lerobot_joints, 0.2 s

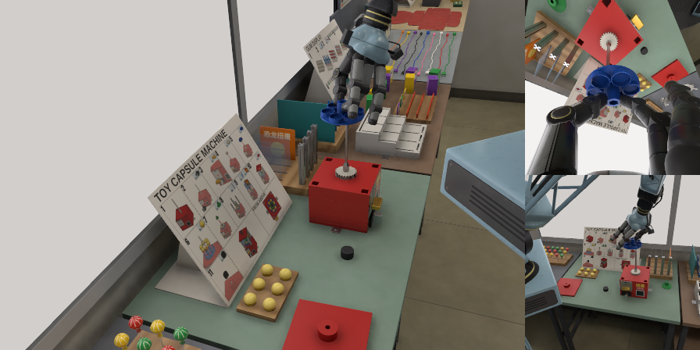R joints 44 52 67 119 -38 37 -138, 607 178 337, -3 42 -91, -100 1 3, 17, tips 0 -20 174, 30 95 176, 0 21 177, -30 103 173. Torso joints 696. Camera -342 672 785, 82 -24 -52, -32 -94 -7
{"j1.pos": 44.1, "j2.pos": 51.6, "j3.pos": 67.3, "j4.pos": 119.5, "j5.pos": -37.6, "j6.pos": 36.9, "j7.pos": -137.5, "grip.pos": 11, "thumb_x.pos": 0.0, "thumb_y.pos": -19.6, "thumb_z.pos": 174.5, "index_x.pos": 30.3, "index_y.pos": 95.4, "index_z.pos": 176.0, "middle_x.pos": 0.0, "middle_y.pos": 20.6, "middle_z.pos": 176.9, "ring_x.pos": -30.3, "ring_y.pos": 103.1, "ring_z.pos": 173.3, "t1.pos": 696.0}

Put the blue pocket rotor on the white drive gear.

{"j1.pos": 45.6, "j2.pos": 54.1, "j3.pos": 67.5, "j4.pos": 117.5, "j5.pos": -38.3, "j6.pos": 40.0, "j7.pos": -141.9, "grip.pos": 1, "thumb_x.pos": 0.0, "thumb_y.pos": 2.9, "thumb_z.pos": 163.9, "index_x.pos": 30.3, "index_y.pos": 95.2, "index_z.pos": 176.1, "middle_x.pos": 0.0, "middle_y.pos": -15.8, "middle_z.pos": 158.0, "ring_x.pos": -30.3, "ring_y.pos": 108.2, "ring_z.pos": 169.8, "t1.pos": 696.2}
